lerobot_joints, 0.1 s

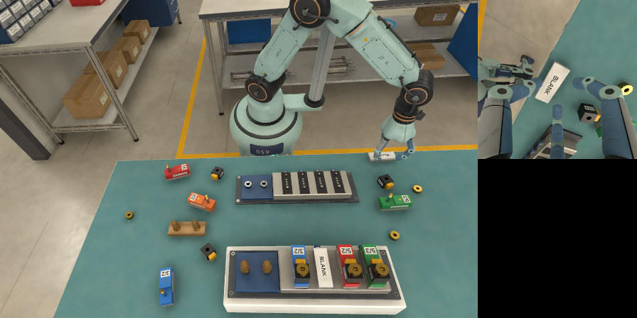R joints -58 17 106 -12 51 64, 237 388 42, 1 1 -100, 100 2 1, 55, tips 0 -36 146, 31 18 147, -31 18 147. Torso joints 157. Base. Camera 857 -22 758, -65 -8 -76, -3 100 -8
{"j1.pos": -58.0, "j2.pos": 16.8, "j3.pos": 106.3, "j4.pos": -12.3, "j5.pos": 51.0, "j6.pos": 64.2, "grip.pos": 39, "thumb_x.pos": 0.0, "thumb_y.pos": -35.8, "thumb_z.pos": 146.4, "index_x.pos": 30.7, "index_y.pos": 17.8, "index_z.pos": 146.7, "middle_x.pos": -30.6, "middle_y.pos": 17.6, "middle_z.pos": 146.7, "t1.pos": 157.3, "forward.pos": 0.0, "left.pos": 0.0, "turn_left.pos": 0.0}

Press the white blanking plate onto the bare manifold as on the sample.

{"j1.pos": -58.1, "j2.pos": 16.7, "j3.pos": 106.8, "j4.pos": -12.4, "j5.pos": 51.1, "j6.pos": 64.3, "grip.pos": 39, "thumb_x.pos": 0.0, "thumb_y.pos": -36.0, "thumb_z.pos": 146.4, "index_x.pos": 31.4, "index_y.pos": 17.8, "index_z.pos": 146.1, "middle_x.pos": -31.4, "middle_y.pos": 17.8, "middle_z.pos": 146.1, "t1.pos": 157.3, "forward.pos": 0.0, "left.pos": 0.0, "turn_left.pos": 0.0}
